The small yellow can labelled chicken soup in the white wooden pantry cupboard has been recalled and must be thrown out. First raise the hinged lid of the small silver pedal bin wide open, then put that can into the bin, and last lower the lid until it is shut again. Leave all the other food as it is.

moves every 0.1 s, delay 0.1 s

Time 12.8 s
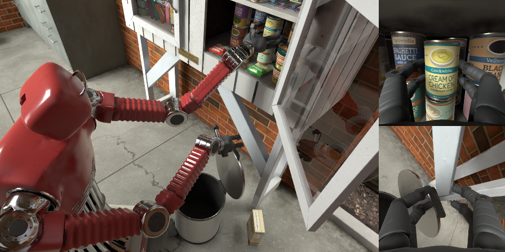C545 R552713429558561553576436490038t518473646i518527646m482527646r482473646e468691333 L585605491573481566567500426058t518536646i518462646m482462646r482537646e485675444

hold
Lr500454482
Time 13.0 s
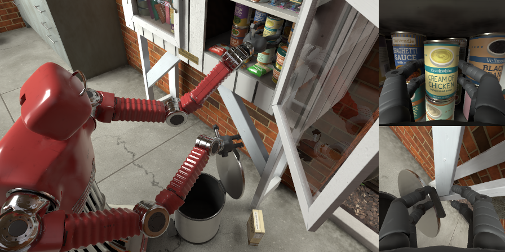C545 R552713429558561553576436490038t518473646i518527646m482527646r482473646e468691333 L585605491573481566567500426058t518536646i518462646m482462646r482537646e485675444

Lt500468489
hold
L499497500
L498495500
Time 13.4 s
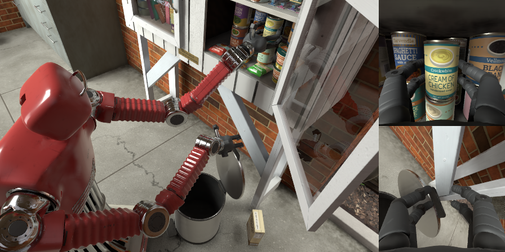C545 R552713429558561553576436490038t518473646i518527646m482527646r482473646e468691333 L585606491573481566567500426058t519536646i518462646m482462646r482537646e485675444

L498493499
L498492499
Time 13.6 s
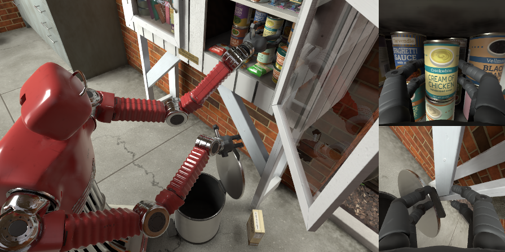C545 R552713429558561553576436490038t518473646i518527646m482527646r482473646e468691333 L585605492573481566567500426058t519536646i518462646m482462646r482537646e485675443

hold
hold
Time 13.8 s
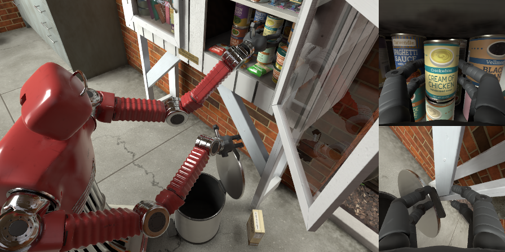C545 R552713429558561553576436490038t518473646i518527646m482527646r482473646e468691333 L585604491573481566567500426058t519536646i518462646m482462646r482537646e486674443

hold
R494496497 L494496495
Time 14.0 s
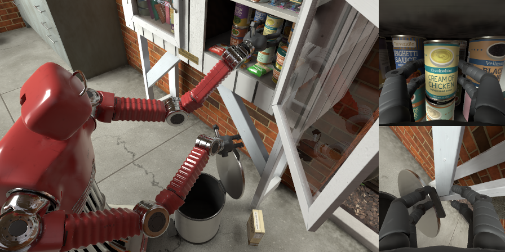C545 R552713429558561553576436490038t518473646i518527646m482527646r482473646e468691333 L585604491573481566567500426058t519536646i518462646m482462646r482537646e486674443

R487492493 L488496490
R479488487 L480496483
